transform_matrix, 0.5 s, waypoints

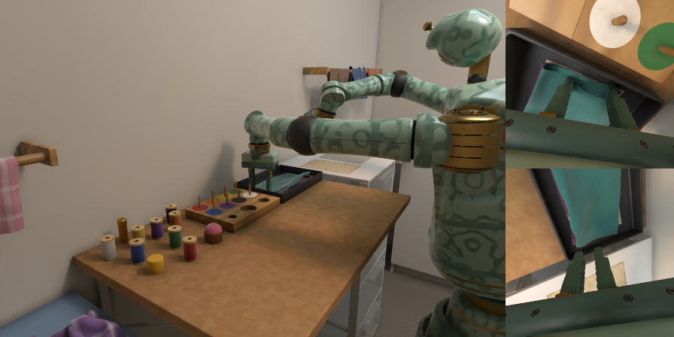R 583 -119 980, 33 -1 -94, 94 -1 33, 15. L 650 107 884, -2 -1 -100, 97 23 -3, 45. Base. Camera 49 958 1238, 58 -77 -26, -80 -59 -1
right matrix: 0.011 0.944 0.328 0.583 1.000 -0.009 -0.009 -0.119 -0.005 0.328 -0.945 0.980; gripper: 0.015
left matrix: -0.234 0.972 -0.024 0.650 0.972 0.234 -0.010 0.107 -0.004 -0.026 -1.000 0.884; gripper: 0.045
base: 0.000 0.000 0.000

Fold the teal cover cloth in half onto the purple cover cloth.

right matrix: 0.010 0.946 0.325 0.582 1.000 -0.008 -0.008 -0.119 -0.005 0.325 -0.946 0.981
left matrix: -0.233 0.972 -0.025 0.648 0.972 0.233 -0.010 0.106 -0.004 -0.027 -1.000 0.880; gripper: 0.049
